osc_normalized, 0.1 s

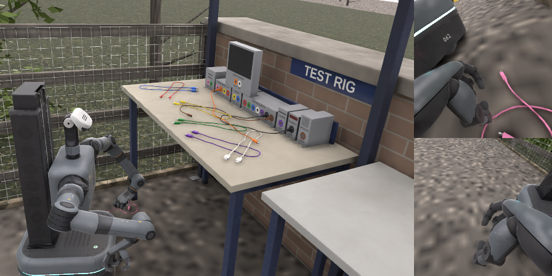R 280 -439 391, 4 -47 -88, -97 18 -14, 18, tips 17 22 108, 26 70 109, 6 44 75, -13 40 67. L 222 504 63, -15 23 -96, 74 67 4, 13, tips 17 -26 108, 26 -67 109, 6 -44 75, -13 -40 67. Base. Camera 409 -1685 1568, 15 90 -41, 99 -13 7

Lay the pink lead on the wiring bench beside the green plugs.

[0.000, 0.000, 0.000, 0.000, 0.000, 0.000, 0.61, 0.000, 0.000, 0.000, 0.000, 0.000, 0.000, 0.000, 0.000, 0.000, 0.000, 0.000, 0.000, 0.040, 0.017, -0.033, -0.005, -0.012, 0.069, 0.72, 0.000, 0.000, 0.000, 0.000, 0.000, 0.000, 0.000, 0.000, 0.000, 0.000, 0.000, 0.000, 0.000, 0.000, 0.000]
